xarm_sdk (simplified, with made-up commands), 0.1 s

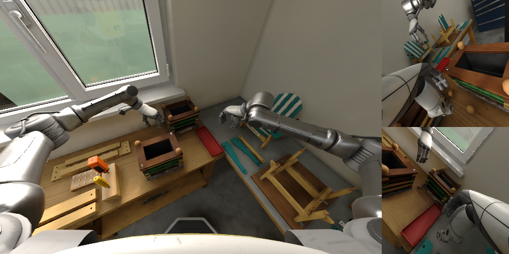R 613 -201 259, 0 0 -100, 76 66 0, 43, tips 14 21 134, 25 80 135, 7 80 136, -11 81 132. L 658 227 199, -1 -1 -100, 12 99 -1, 44, tips 14 -21 134, 25 -80 135, 7 -81 136, -12 -82 131. Base. Head 0 49. Camera 136 0 786, 66 0 -75, 0 -100 0
right.set_servo_cartesian([612.7, -201.4, 259.4, 180.0, 0.0, 131.0])
right.set_gripper_position(353)
right.move_thumb(13.7, 21.0, 134.1)
right.move_index(25.1, 80.3, 135.3)
right.move_middle(6.7, 80.4, 135.7)
right.move_ring(-11.1, 81.0, 131.7)
left.set_servo_cartesian([657.6, 226.9, 199.1, -179.6, -0.4, 172.8])
left.set_gripper_position(358)
left.move_thumb(13.6, -20.7, 134.4)
left.move_index(24.5, -80.3, 135.2)
left.move_middle(6.5, -80.7, 135.5)
left.move_ring(-11.8, -81.5, 131.4)
base.move(0.0, 0.0, 0.0)
head.move(-0.1, 48.6)

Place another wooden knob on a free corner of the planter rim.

right.set_servo_cartesian([612.0, -201.3, 259.5, 180.0, 0.0, 131.0])
right.set_gripper_position(355)
right.move_thumb(14.0, 20.8, 134.1)
right.move_index(25.0, 80.3, 135.3)
right.move_middle(6.6, 80.5, 135.7)
right.move_ring(-11.1, 81.1, 131.7)
left.set_servo_cartesian([656.9, 236.0, 146.1, -179.6, 0.0, 174.8])
left.set_gripper_position(359)
left.move_thumb(13.9, -20.4, 134.5)
left.move_middle(6.5, -80.3, 135.5)
left.move_ring(-11.7, -81.6, 131.4)
base.move(-0.1, 0.0, 0.0)
head.move(-0.2, 48.6)
